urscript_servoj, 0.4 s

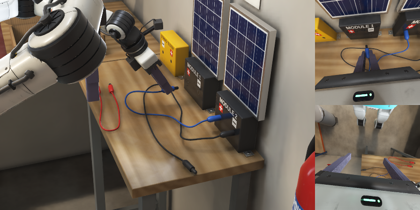R joints 121 12 -87 91 -60 98 -98, 373 3 285, 0 0 -100, 0 100 0, 128. L joints 85 49 -91 90 -120 66 57, 639 301 71, 52 8 -85, 15 -99 0, 16. Torso joints 362. Camera 260 -918 767, 24 83 -51, 96 -27 1
servoj([2.1051, 0.2135, -1.5265, 1.5947, -1.0412, 1.7054, -1.7118]) # right
rq_move(0) # right
servoj([1.4766, 0.8582, -1.5814, 1.5782, -2.0969, 1.1520, 0.9899]) # left
rq_move(224) # left
set_torso([0.362])

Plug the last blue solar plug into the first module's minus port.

servoj([1.4376, 0.7580, -1.5742, 1.3949, -2.0822, 1.0321, 0.8441]) # left
rq_move(255) # left
